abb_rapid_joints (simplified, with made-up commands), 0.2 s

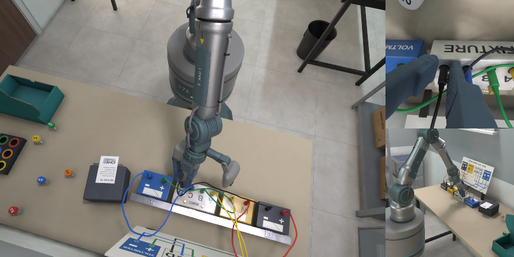R joints -23 28 119 -41 12 67, 565 193 65, 43 3 -90, 7 99 7, 17. Torso joints 113. Base. Camera 712 258 830, -39 -16 -91, -45 89 4
MoveAbsJ [-23.4,27.7,118.6,-40.8,12.4,66.9], v10, fine, tool0;
g_MoveTo 17.0;
Set_torso [113.4];
Set_base [0.0,0.0,0.0];

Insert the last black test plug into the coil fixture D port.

MoveAbsJ [-23.5,26.7,118.4,-37.3,13.5,63.5], v80, fine, tool0;
